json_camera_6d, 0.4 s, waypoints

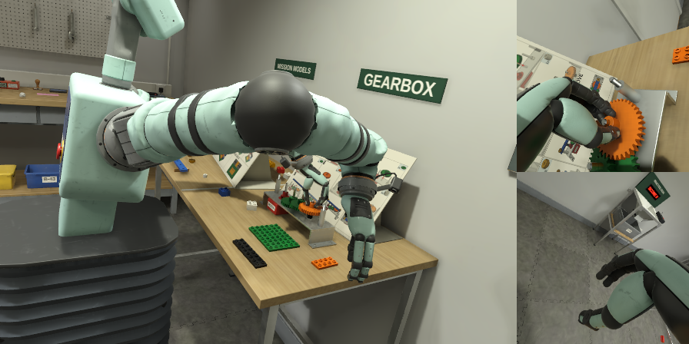R 162 158 589, -13 94 31, -12 29 -95, 46, tips 13 10 104, 20 69 105, 5 68 105. L 160 91 1012, -13 94 31, -98 -17 12, 11, tips 13 -26 105, 21 -48 105, 6 -49 105. Base. Camera 466, 13 -94 -30
{"right": {"position": [0.162, 0.158, 0.589], "rotation": [0.983, 0.163, -0.078, -0.124, 0.291, -0.949], "gripper": 0.046, "thumb": [0.013, 0.010, 0.104], "index": [0.020, 0.069, 0.105], "middle": [0.005, 0.068, 0.105]}, "left": {"position": [0.160, 0.091, 1.012], "rotation": [-0.165, 0.287, -0.944, -0.978, -0.173, 0.118], "gripper": 0.011, "thumb": [0.013, -0.026, 0.105], "index": [0.021, -0.048, 0.105], "middle": [0.006, -0.049, 0.105]}, "base": [0.000, 0.000, 0.000]}

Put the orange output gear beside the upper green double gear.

{"right": {"position": [0.162, 0.158, 0.589], "rotation": [0.985, 0.157, -0.068, -0.112, 0.290, -0.950], "gripper": 0.046, "thumb": [0.013, 0.010, 0.105], "index": [0.020, 0.069, 0.105], "middle": [0.005, 0.068, 0.105]}, "left": {"position": [0.161, 0.085, 1.010], "rotation": [-0.177, 0.278, -0.944, -0.975, -0.179, 0.130], "gripper": 0.015, "thumb": [0.013, -0.023, 0.105], "index": [0.021, -0.051, 0.105], "middle": [0.006, -0.052, 0.106]}, "base": [0.000, 0.000, 0.000]}
